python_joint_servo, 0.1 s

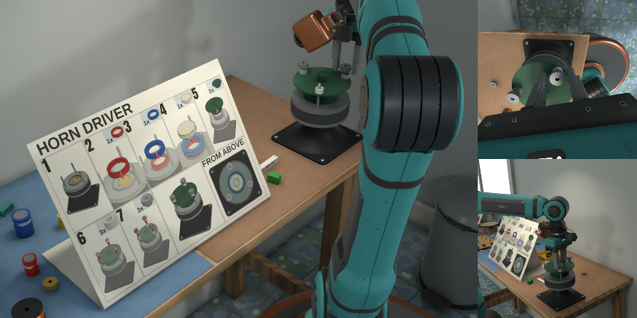R joints 39 -22 117 0 84 -153, 353 -238 181, 0 -1 -100, -91 -41 0, 34. Base. Camera -501 712 818, 65 -50 -58, -61 -79 0
arm.servo_j([0.681, -0.376, 2.036, -0.005, 1.474, -2.671])
arm.gripper.move(0.034)
base.move(0.000, 0.000, 0.000)

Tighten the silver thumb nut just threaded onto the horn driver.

arm.servo_j([0.682, -0.372, 2.034, -0.006, 1.483, -2.768])
